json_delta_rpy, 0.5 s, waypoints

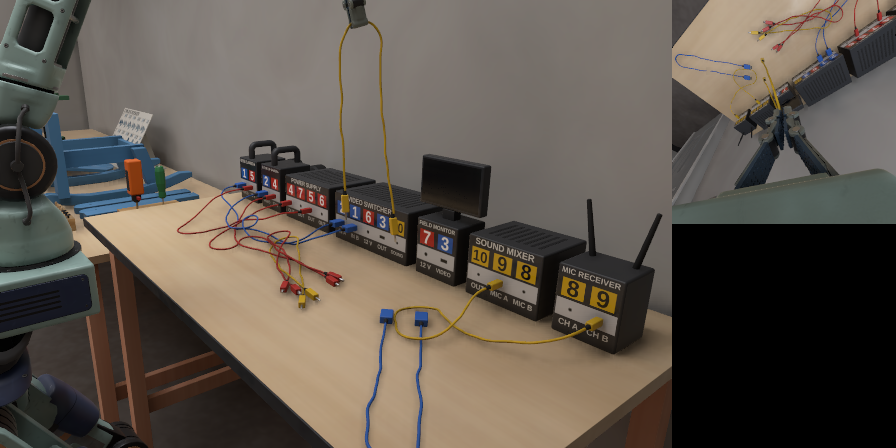R 535 -169 477, 25 -9 -96, 36 93 1, 2. Base. Camera -70 -896 415, 58 75 -30, 79 -61 0

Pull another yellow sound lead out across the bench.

{"arm": {"position": {"x": -11.4, "y": -179.0, "z": 0.7}, "rotation": {"roll": -17.5, "pitch": -0.3, "yaw": 25.8}, "grip": 0.00}}
